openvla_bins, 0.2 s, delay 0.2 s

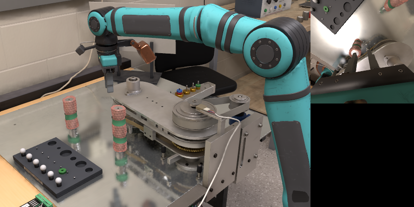R -157 -57 1229, 1 89 45, -27 -43 86, 31. Base. Camera 730, 0 -90 -45

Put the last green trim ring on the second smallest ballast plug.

106 150 106 128 139 132 71 128 128 128
